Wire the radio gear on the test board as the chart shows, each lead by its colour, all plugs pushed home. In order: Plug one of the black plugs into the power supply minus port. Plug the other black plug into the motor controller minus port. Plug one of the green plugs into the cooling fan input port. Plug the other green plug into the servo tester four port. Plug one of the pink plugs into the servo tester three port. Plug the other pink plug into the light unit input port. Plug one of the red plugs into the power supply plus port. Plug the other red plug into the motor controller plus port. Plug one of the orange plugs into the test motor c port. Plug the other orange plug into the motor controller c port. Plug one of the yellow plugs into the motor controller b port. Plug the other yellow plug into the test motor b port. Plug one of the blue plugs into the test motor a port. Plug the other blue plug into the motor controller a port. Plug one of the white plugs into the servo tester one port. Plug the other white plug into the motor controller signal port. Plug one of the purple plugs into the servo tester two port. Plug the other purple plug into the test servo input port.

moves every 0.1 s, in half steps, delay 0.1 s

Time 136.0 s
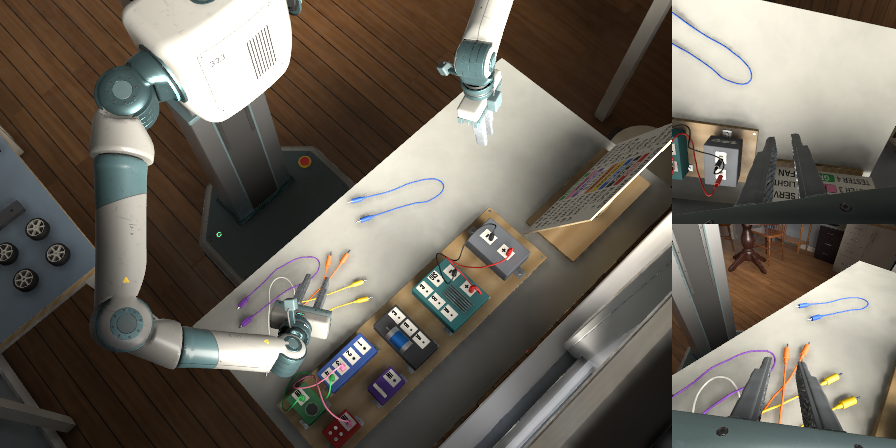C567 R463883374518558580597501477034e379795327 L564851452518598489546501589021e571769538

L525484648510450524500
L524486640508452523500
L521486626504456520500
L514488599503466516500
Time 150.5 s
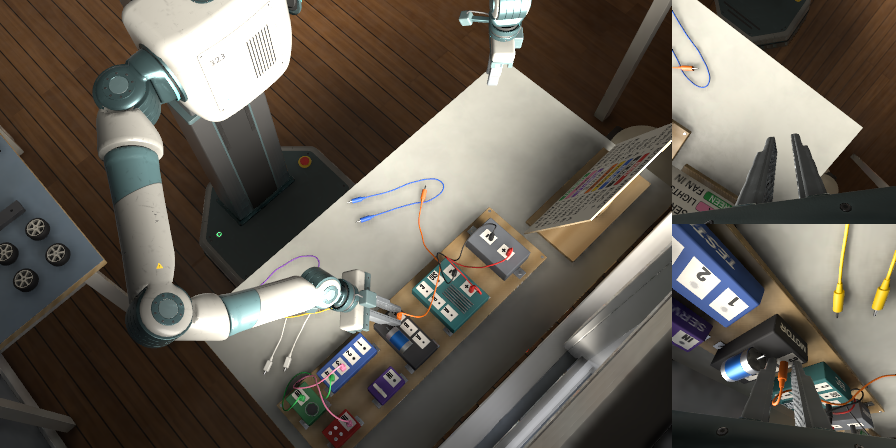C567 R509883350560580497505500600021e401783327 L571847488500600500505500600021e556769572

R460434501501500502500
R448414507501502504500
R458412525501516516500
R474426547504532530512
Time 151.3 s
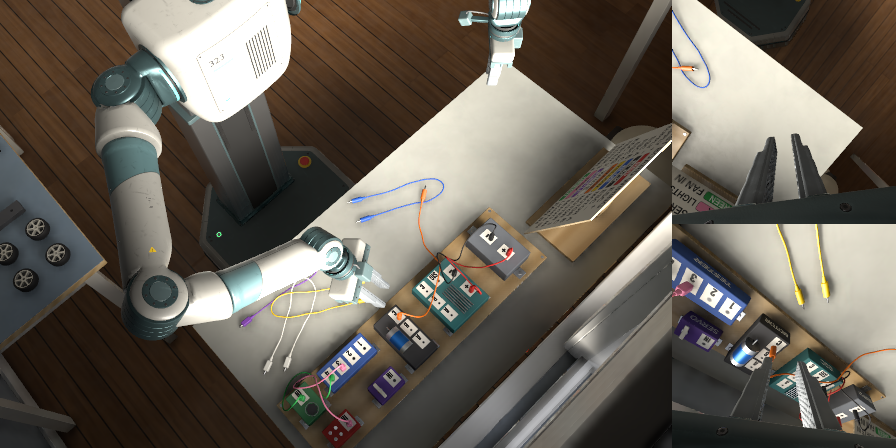C567 R501863359540591489528499596033e408763328 L571847488500600500504500600021e556770572

R521486575522556547500
R523488575528556545500
R524492576531556542500
R526496576536556538500
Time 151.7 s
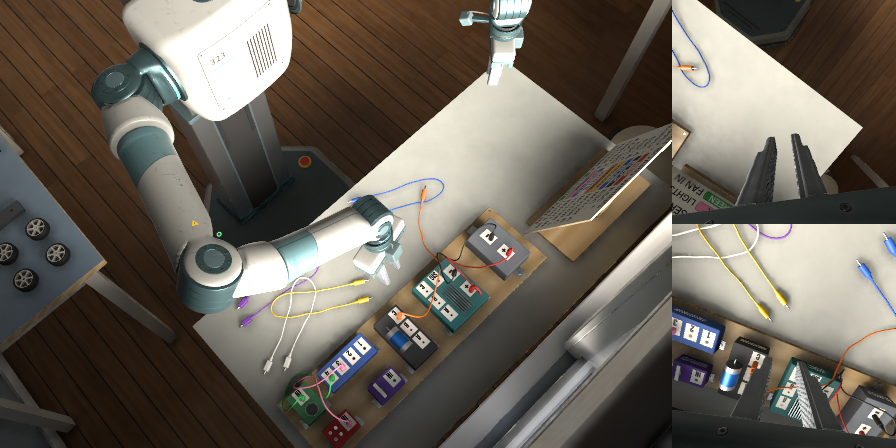C567 R506861371510599493558500581033e431759338 L571848488500600500505500600021e557769571

R526502576539554535500
R525508574540554531500
R525512574543556528500
R527514573544556523500
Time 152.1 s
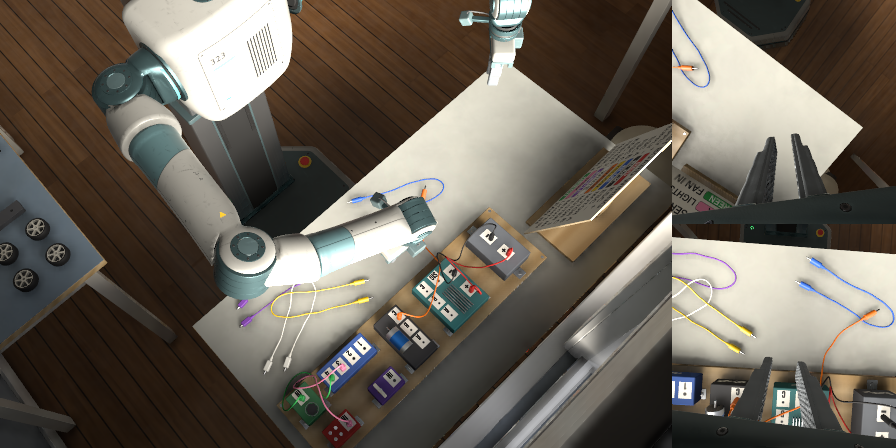C567 R511861384489598515582500558033e442766345 L571848488500600500505500600021e557769572

R526520571547556520500
R526524571547556516500
R524530572550556511500
R524534572551556506500e473598496
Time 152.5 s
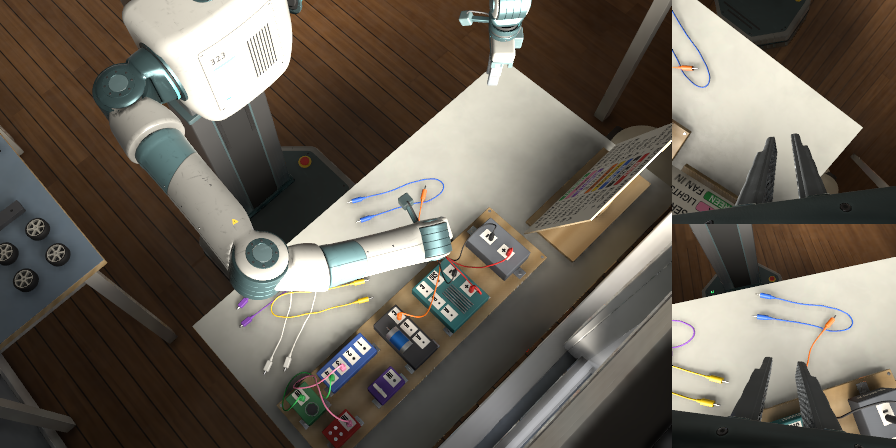C567 R516864396486588545596501528033e445780347 L571847488500600500505500600021e557769572

R526544576550556504500e463604498
R528552577549554500500e456612502
R526564576543548496500
R522572571536540494500
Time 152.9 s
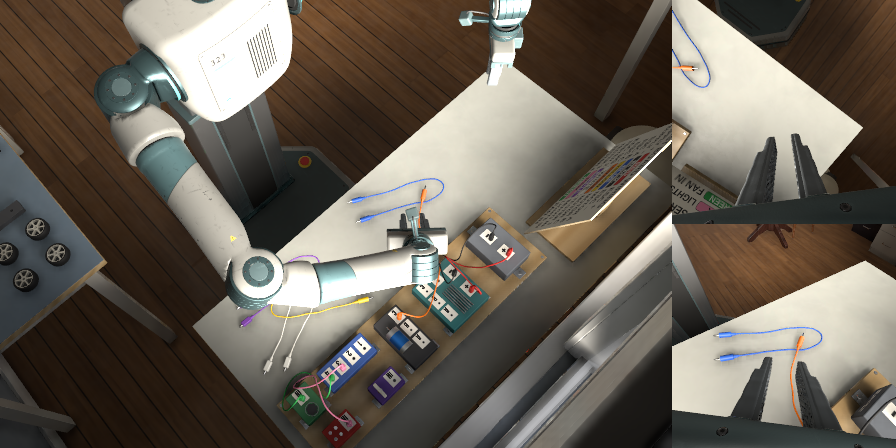C567 R521872409502571571600501496033e439796347 L571847488500600500505500600021e556770572

R514568554523526494500
R508554537513516496500
R504532520
hold
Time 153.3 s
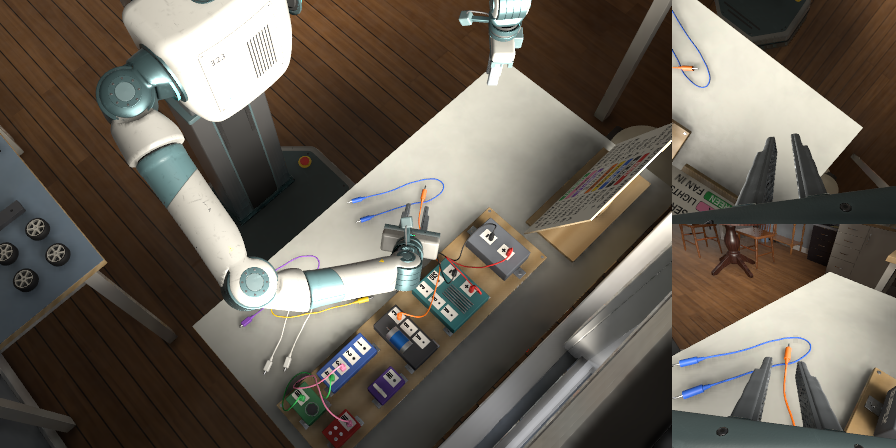C567 R524883419517558580598501478033e434813350 L571847488500600500505500600021e556770572

R499502503
hold
hold
hold
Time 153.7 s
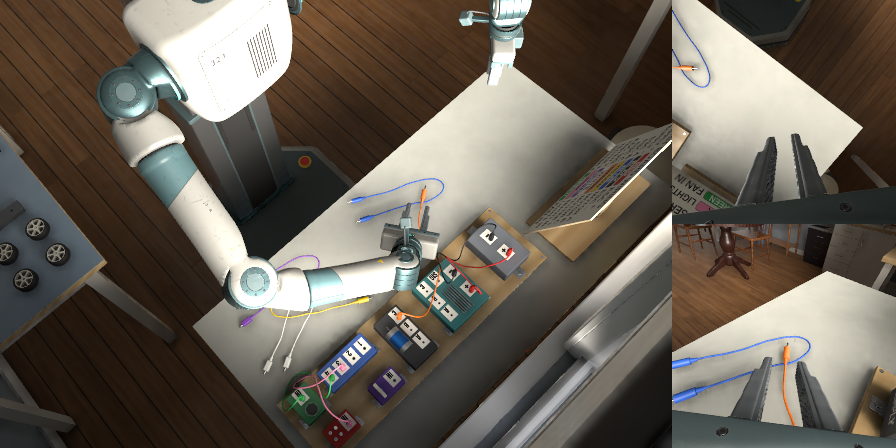C567 R524885420519557580597501476033e434815351 L571847488500600500505500600021e557770572

R503502514500500500493
R508508531
R513516551500502500500
R516524560
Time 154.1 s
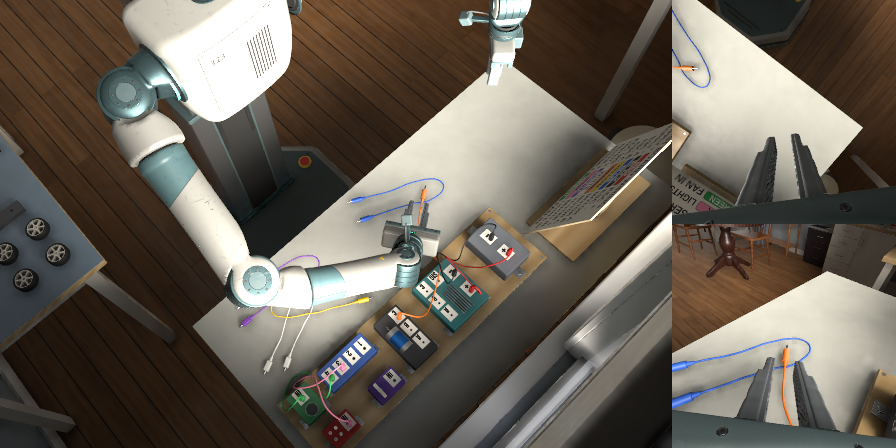C567 R526886423519557580597501476026e435815352 L571847488500600500505500600021e557770572

R516528560499504498500
R513532552
R509530539
R504526524
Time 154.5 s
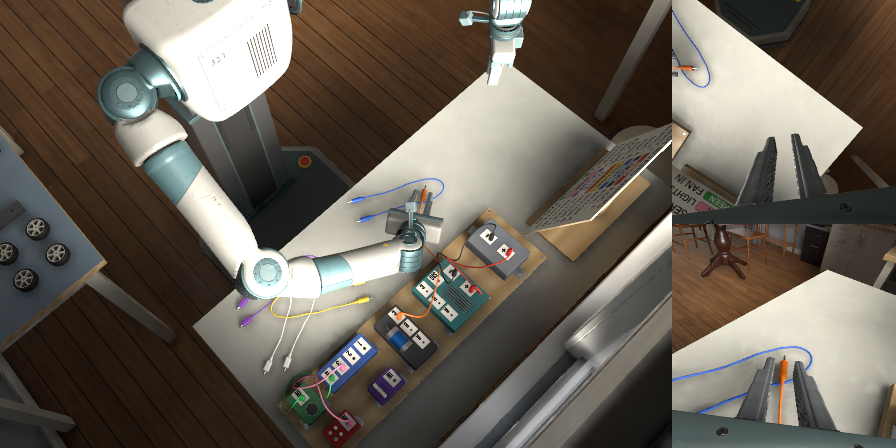C567 R528891433520557579597500475026e438819357 L571847488500600500505500600021e557770572

hold
hold
hold
hold
R498498501500500500474
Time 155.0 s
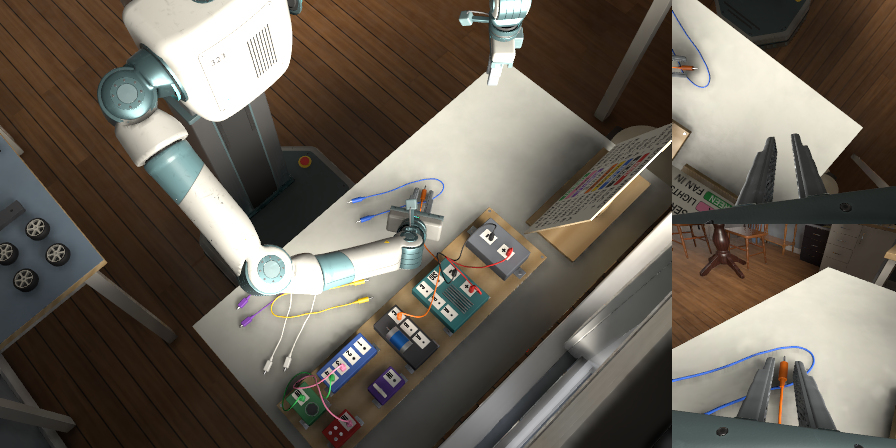C567 R529894435521557579597500475026e439821360 L571847488500600500505500600021e557770572

hold
hold
hold
hold
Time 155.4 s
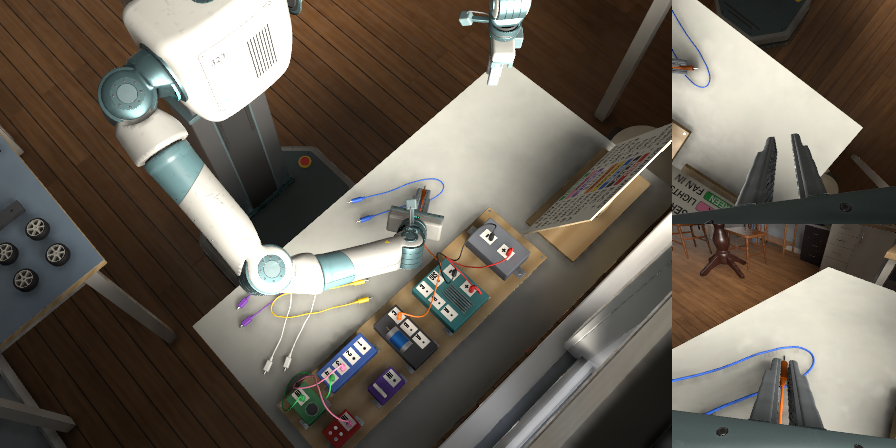C567 R529894435521557579597500475011e440822360 L571847488500600500505500600021e557770572

hold
hold
hold
R496476499496500499500
R496452493490498501500e515444476
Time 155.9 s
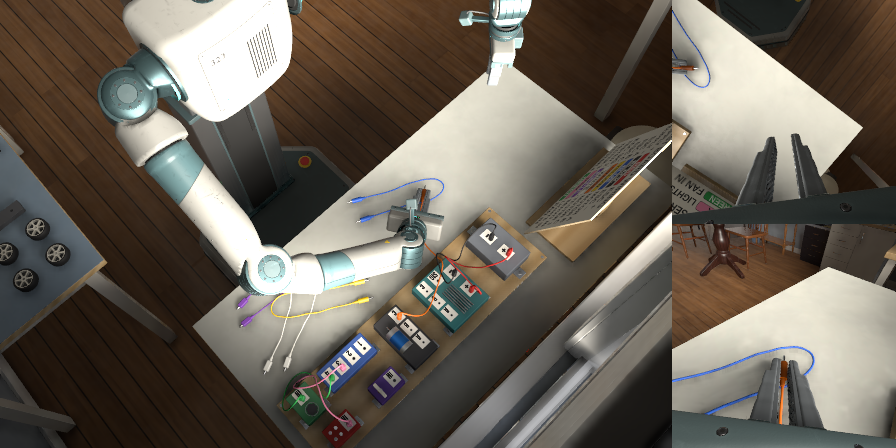C567 R529894435521557579597500475011e440822360 L571847488500600500505500600021e557770572

R494420475477496506500
R488402453463494510500
R483404425449494513500
R478418404441492513500
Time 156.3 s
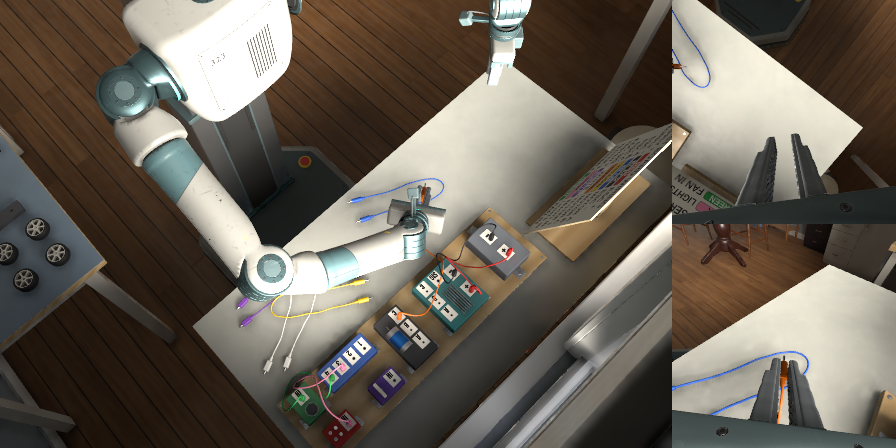C567 R529883431518567572597500476011e443806353 L571847488500600500505500600021e557769572

R477438388437490515500
R478452379433490514500
R480462378431490515500e550352536
R484466379429490514500
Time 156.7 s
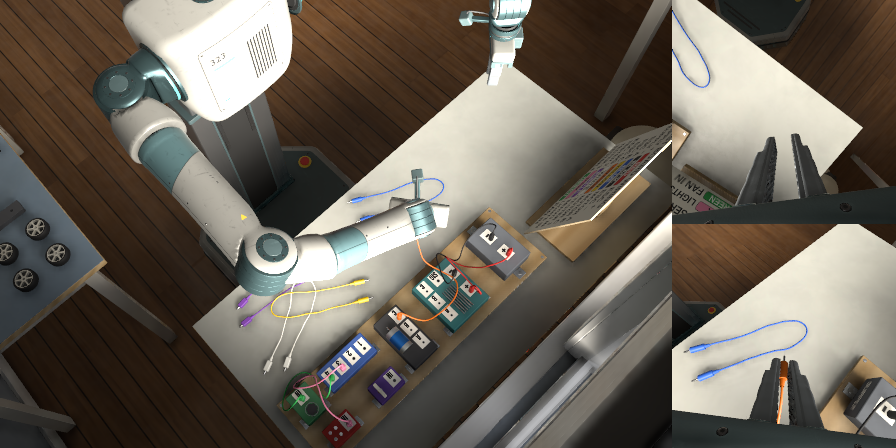C567 R526872414509588546598500481011e449776350 L571847488500600500505500600021e557769572

R490468383428490512500
R495468386425490510500
R501470390423490509500e559428581
R506472392423490509500e553470571
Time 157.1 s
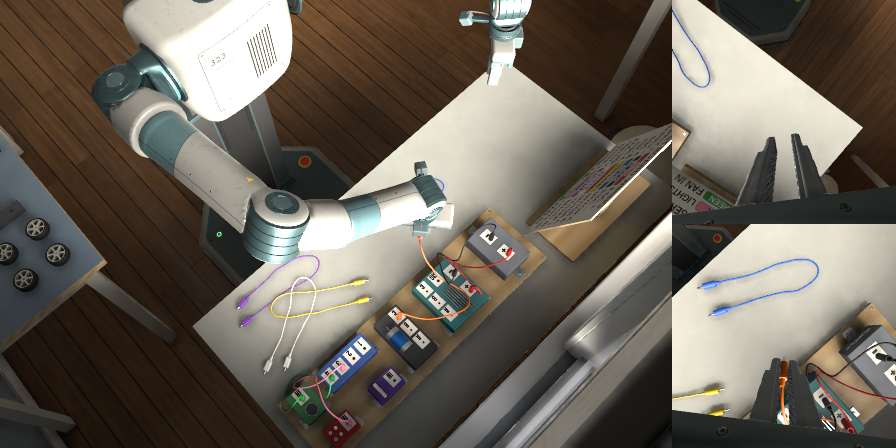C567 R524867394501600507599500486011e457754359 L571847488500600500505500600021e557769572

R510484398422490507500e549516557
R514500403424490507500e545558546
R512532418434492503500e540590537
R511558437448494503500e530614528
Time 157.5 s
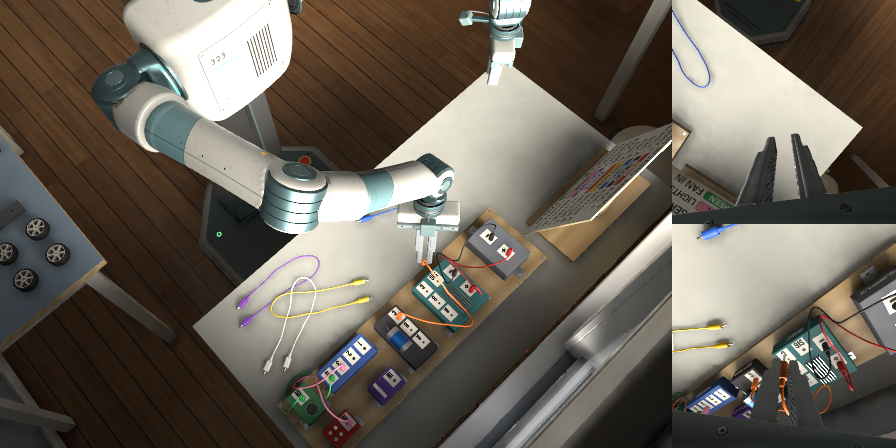C567 R525864376497593463600500492011e464753368 L571847488500600500505500600021e557769571

R506566462466496501500e518612515 Le501500497
R501556483e506598504
R498534494
hold
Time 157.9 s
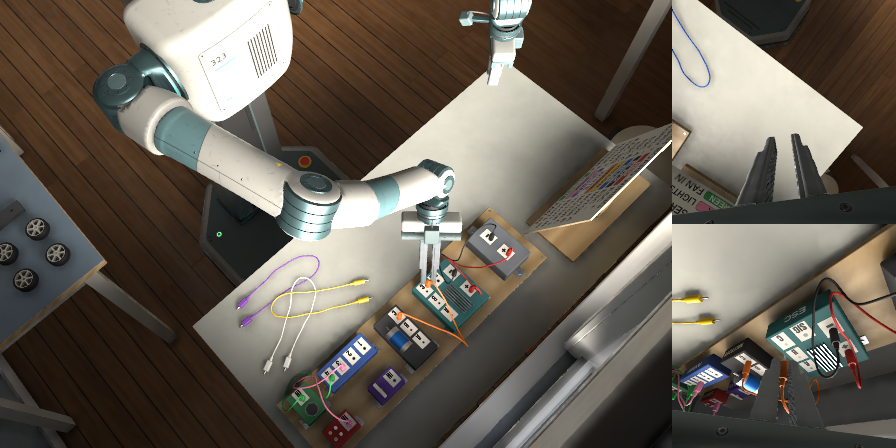C567 R527874368497582443600500495011e468770371 L571847488500600500505500600021e557769571

hold
R496502501
hold
hold
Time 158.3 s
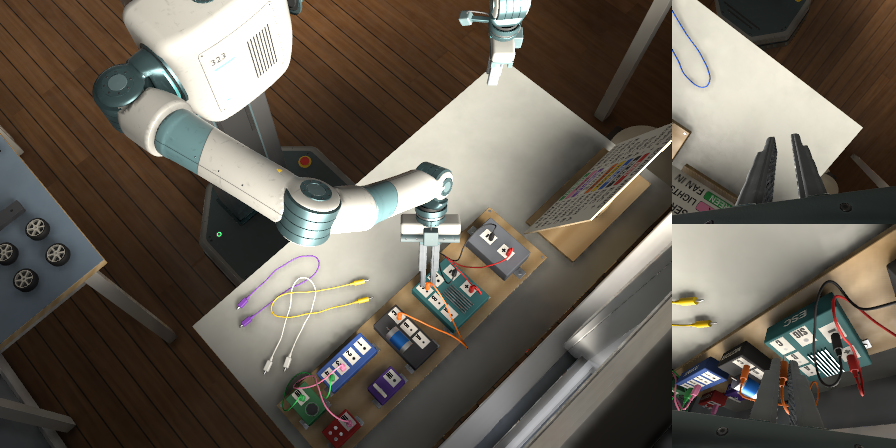C567 R527876368498582442600500495011e467773371 L571847488500600500505500600021e557769572

hold
hold
R498502501
R498506501e501522502
R498512501e501530502
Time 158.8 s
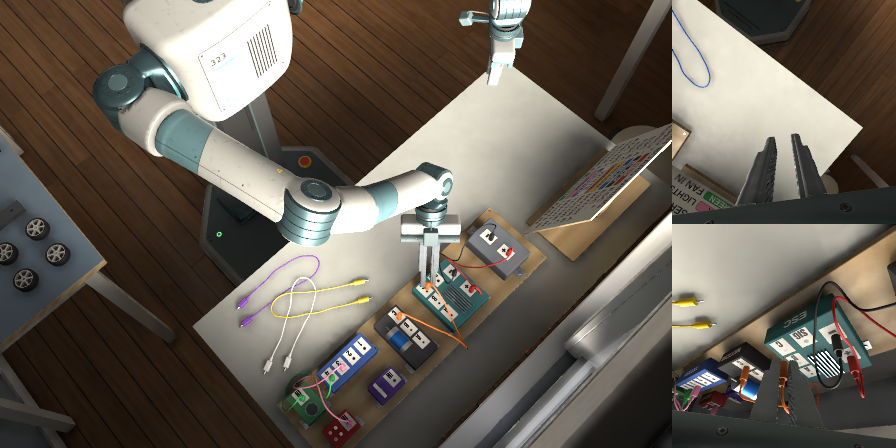C567 R527876368498582442600500495011e467773371 L571847488500600500505500600021e557769572

R497512499e497532499
R497512499e501528502
R497512499e498526501
R498512501
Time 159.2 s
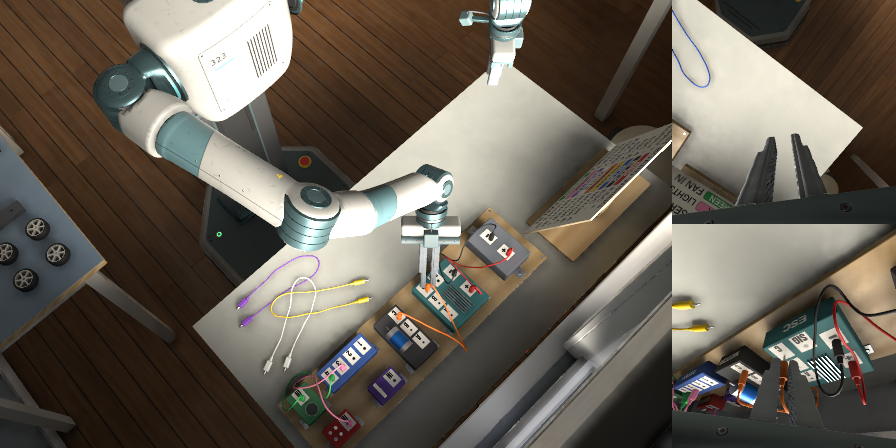C567 R527879368497582442600500495011e467777370 L571847488500600500505500600021e557769572

R498512501
R496514501
R496516501
R496518501
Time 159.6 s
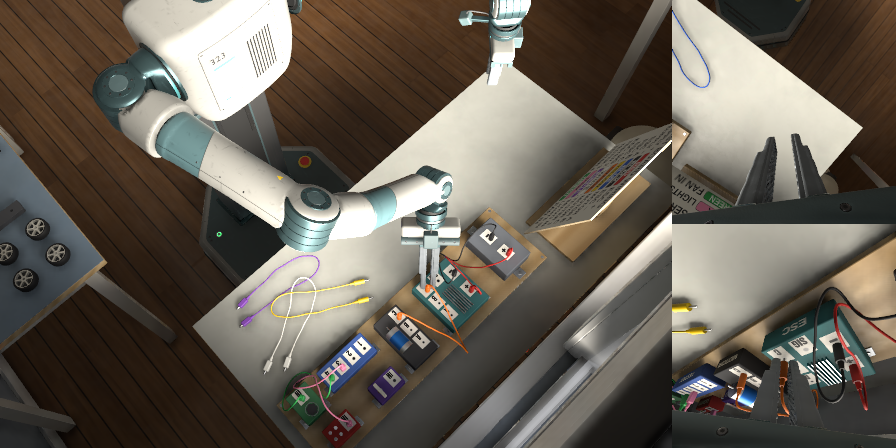C567 R527881367497581442600500495011e466780370 L571847488500600500505500600021e557769571

R498518501
R498520501
R498524501
R498524501
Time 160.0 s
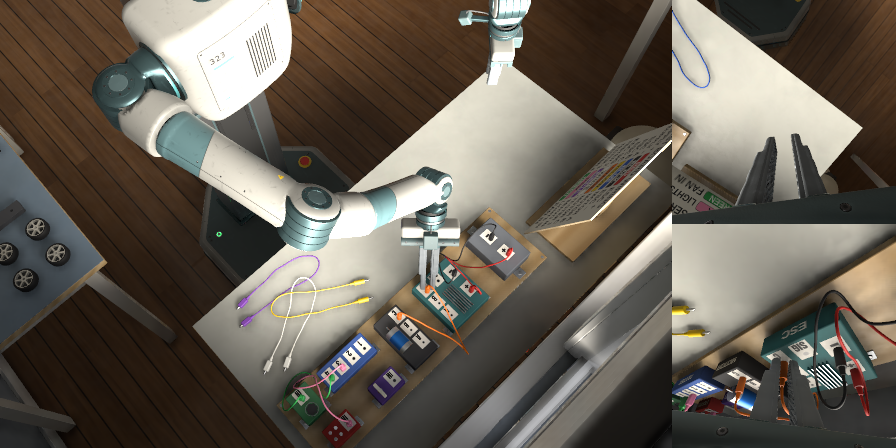C567 R527882367497581441600500495011e467782371 L570847488500600500505500600021e557769571

R496524501e496528499
R497500499500500500500e501502502
R498500501504498499500
hold
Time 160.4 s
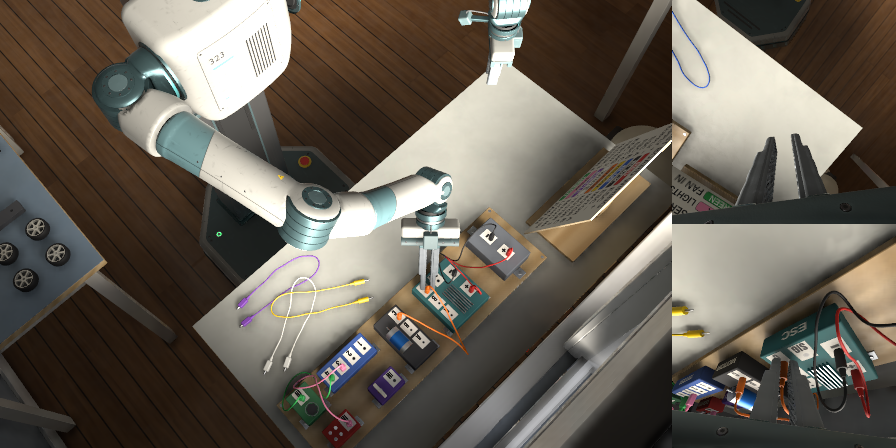C567 R527883367497580440600500495011e467783372 L570848488500600500505500600021e557769571

hold
R498500501502500499500
hold
hold
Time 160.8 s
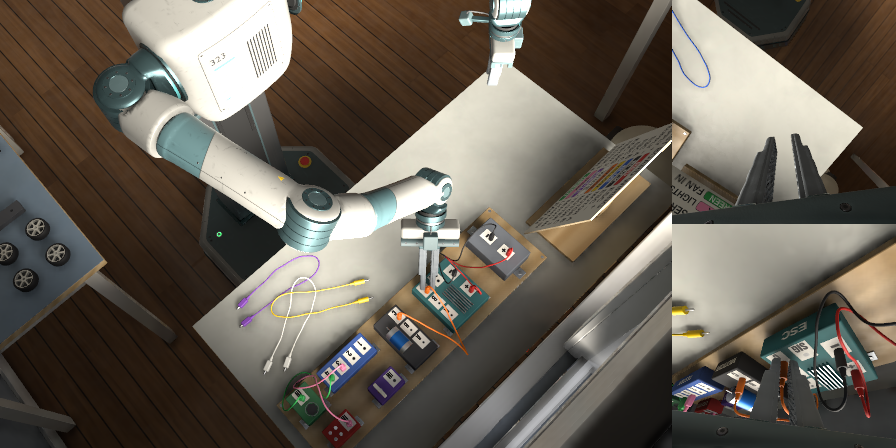C567 R527883367497581441600500495011e467782371 L571847488500600500505500600021e557769571

hold
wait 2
R499500503502498499510
hold
hold
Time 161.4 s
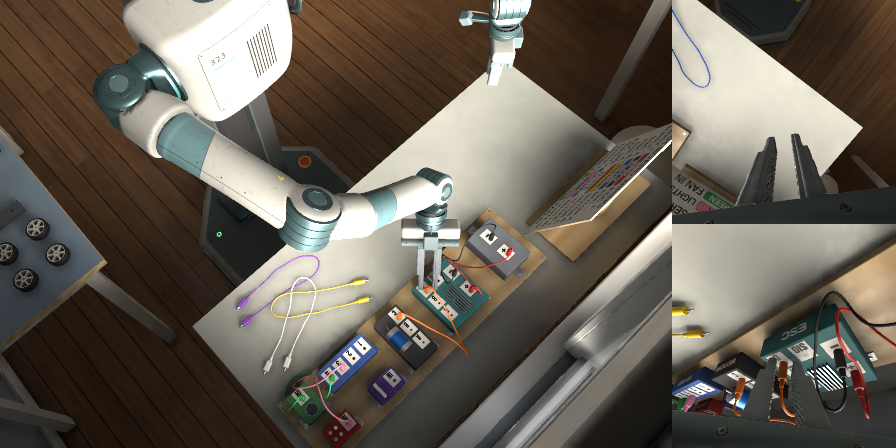C567 R527883367497581442600500495021e467782371 L571847488500600500505500600021e557769571

hold
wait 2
R497482509
R496464520
R498434537
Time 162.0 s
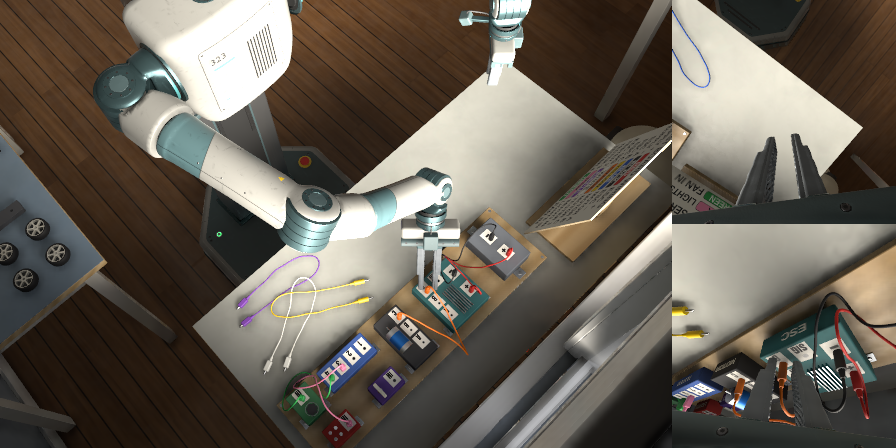C567 R527882368498581442600500496021e467781371 L571847488500600500505500600021e557769572

R493412549504504499500
R472410541520518497500
R449422524539532495512
R428444499552542493500
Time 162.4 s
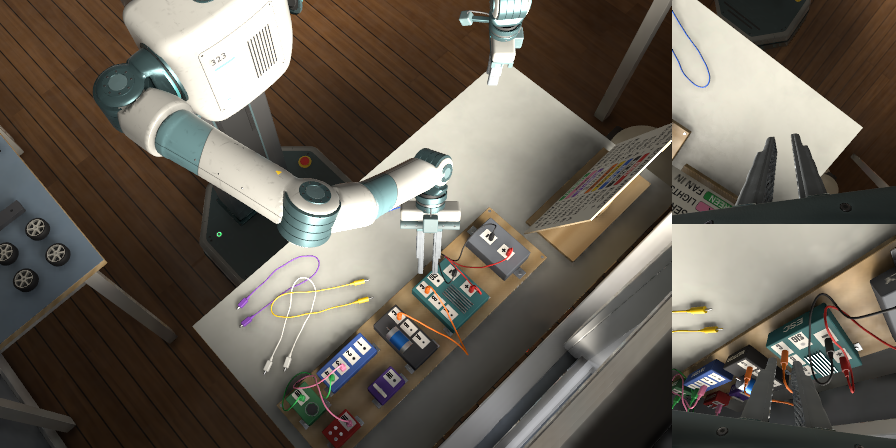C567 R526870375497583445600499493021e467772369 L571847488500600500505500600021e557769572

R419462485559546488500
R416476478562548483500
R416484476561550480500
R416490476559550474500
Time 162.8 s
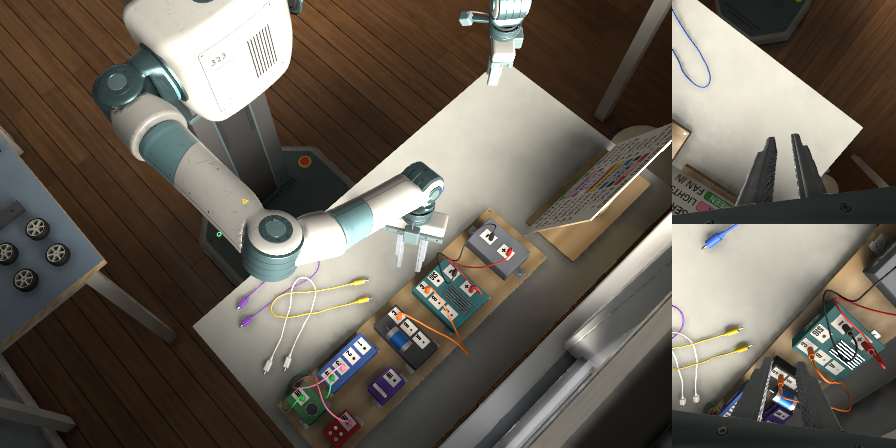C567 R514862374493597475595499468033e449769350 L571847488500600500505500600021e557769571

R418496475556550471500
R417504473554548467500
R417510473551548464500
R417516473547548459500
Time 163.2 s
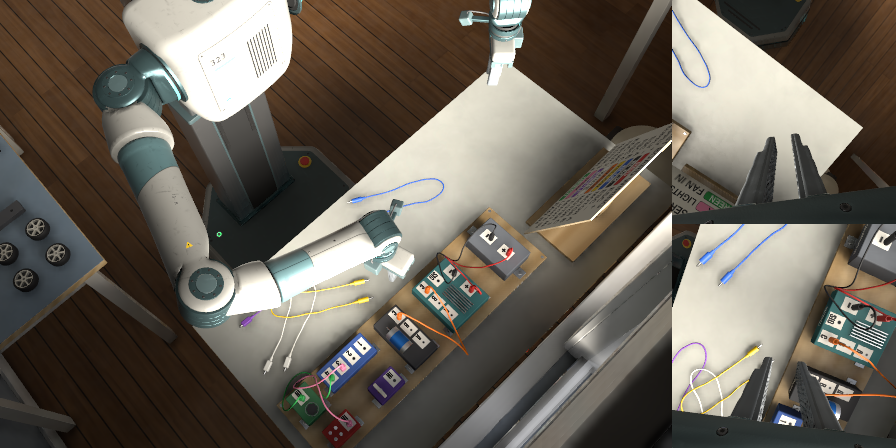C567 R501861370507599508582499442033e419775332 L571847488500600500505500600021e556769572

R418522475545548457500
R418528475542546454500e284568493
R420534476538546451500e289564512
R425544477533546449500
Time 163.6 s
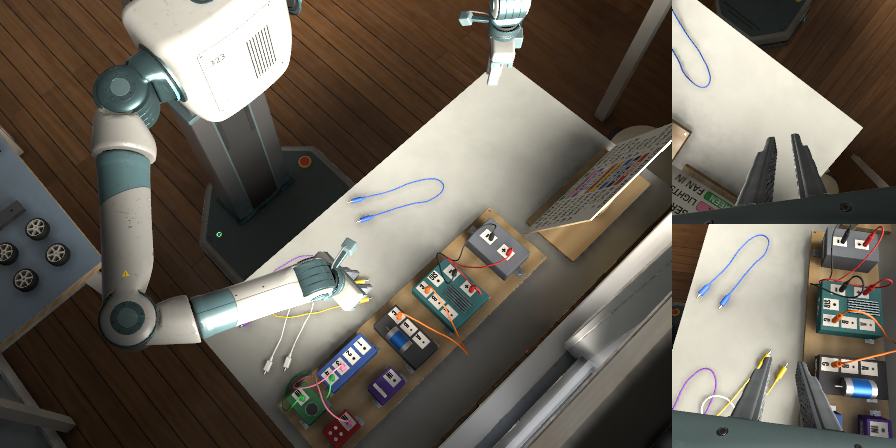C567 R487865365536589528562500422033e383787325 L570847488500600500505500600021e556769572

R429554477529546448500
R444568483524542452500
R460578488518536458500
R482574496511524469500
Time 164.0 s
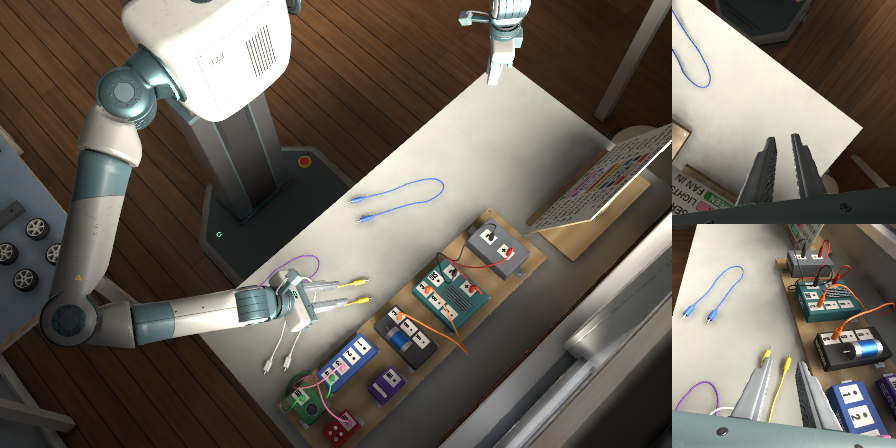C567 R476874361567569528539500408033e352797331 L570847488500600500505500600021e556769572

R496562499504514482500
R503538503
hold
hold
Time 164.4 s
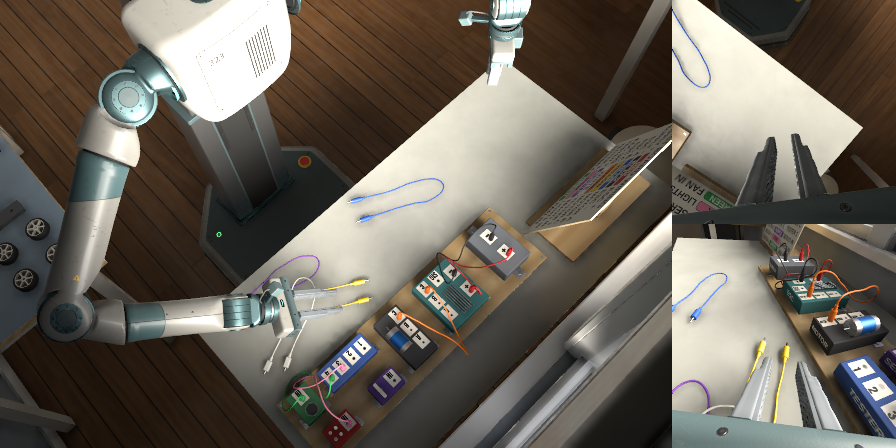C567 R474885361579557524529500404033e346806336 L571847488500600500505500600021e557769571

hold
R498498501
hold
hold
R515502506500502500493
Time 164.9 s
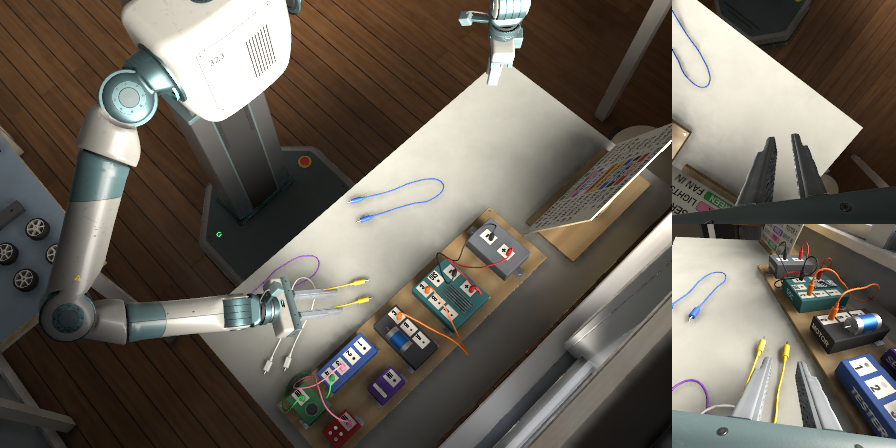C567 R474886361579557523528500404033e346807336 L570847488500600500505500600021e557769571

R531508511500504500500
R549514513500508500500
R559520514500510500500
R559526514500510500500
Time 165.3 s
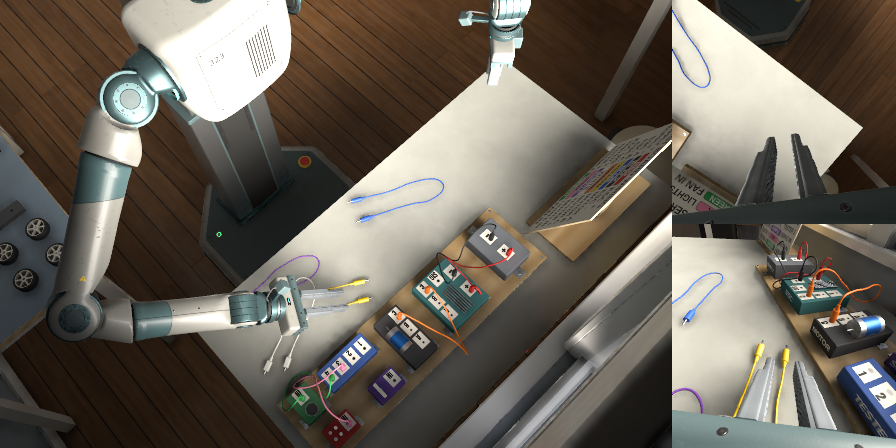C567 R478887362579557522527500404026e349812338 L570847488500600500505500600021e557769572

R553530512
R537530509500506500500
R523524507
hold
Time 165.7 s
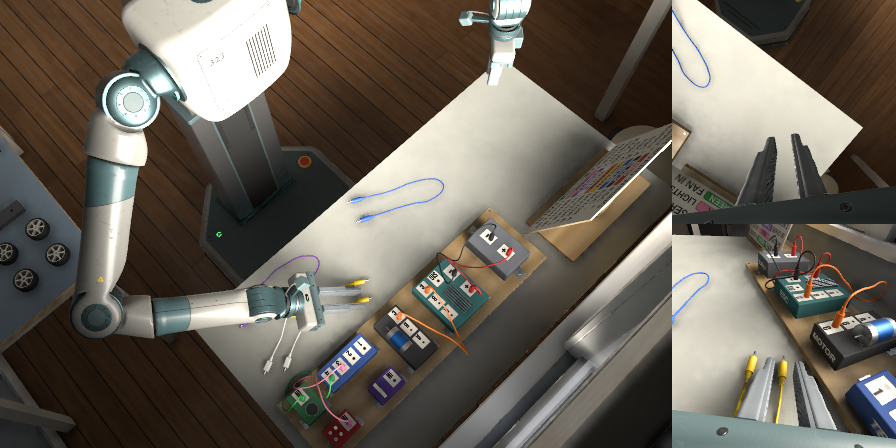C567 R488892364580557519523500403026e355824342 L571847488500600500505500600021e557769571

hold
R498502501
hold
hold
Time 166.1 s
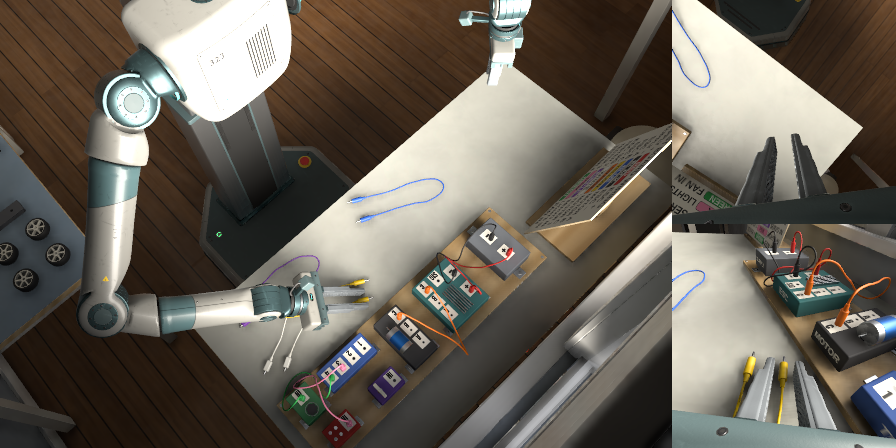C567 R489894364580558518522500402026e356826343 L571847488500600500505500600021e557769572

R498498501
R498498501500500500474
hold
hold
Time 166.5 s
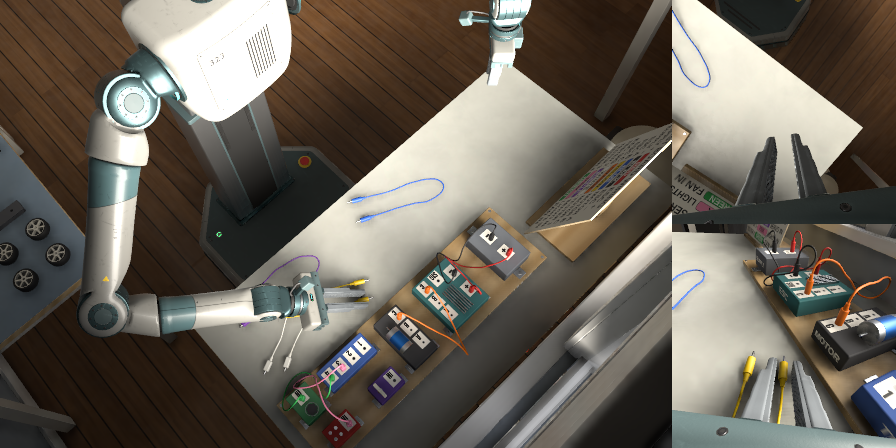C567 R490894364580557518522500402012e356826343 L571847488500600500505500600021e557769572

hold
R498486501e502490493
R498462501e497484491
R499428504497502505500e494480489
R503392508496504514500e502472482
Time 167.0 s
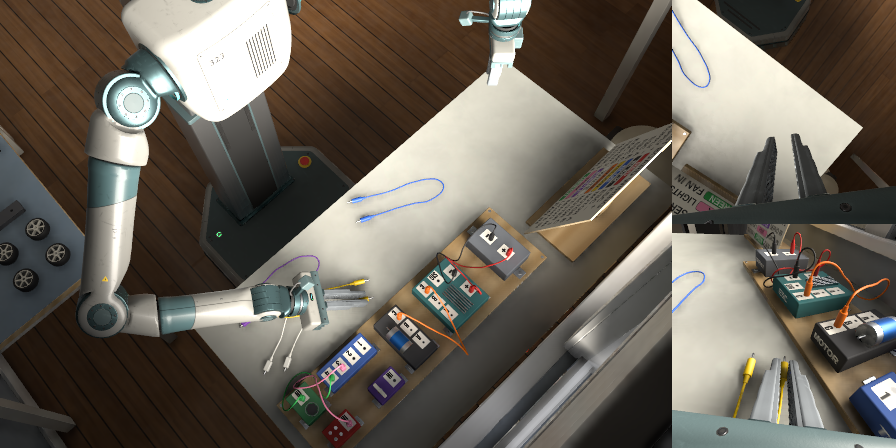C567 R490892364580558518521500402011e356825343 L571847488500600500505500600021e557769572

R506364513496508525500e526462470
R510352516494510532500e558448459
R511348521494512538500e592438452
R515348527493512541500e620428449
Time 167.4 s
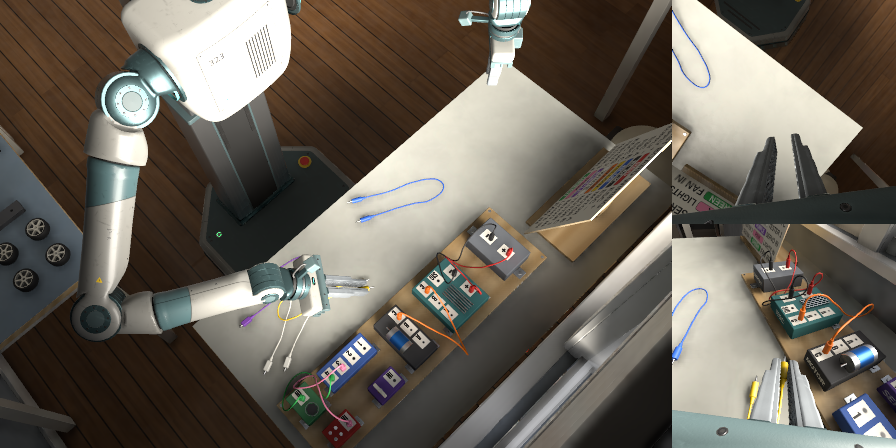C567 R491872366573567513518500402011e358819339 L570847488500600500505500600021e557769572

R516348528493512542500e644416451
R516346528495512542500e657400458
R513344527496512544500
R511342526496512544500
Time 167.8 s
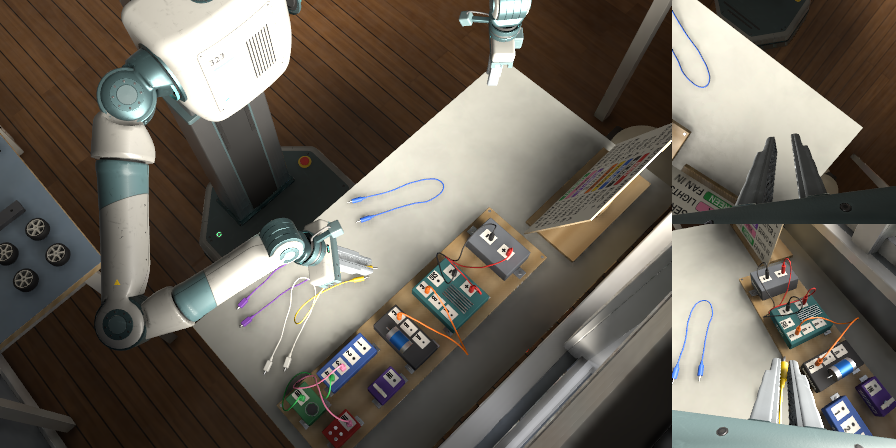C567 R494847370557582506510500401011e380806331 L571848488500600500505500600021e557769571

R510342522498510543500
R506340519498510543500
R504338513500512544500
R502336512500512544500
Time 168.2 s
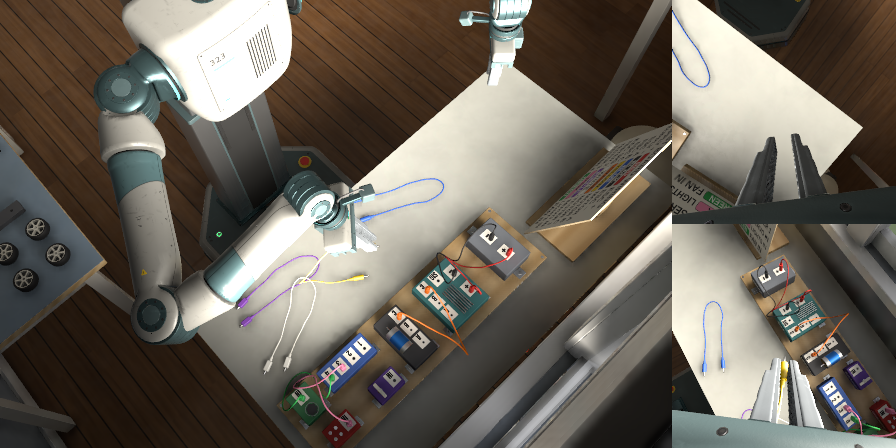C567 R496820374535594501503500400011e405785328 L571848488500600500505500600021e557769572

R501336510500512544500e602342539
R498338507500512542500e579322547
R487342504499516536500e537302549
R464346499502526525500e483294544
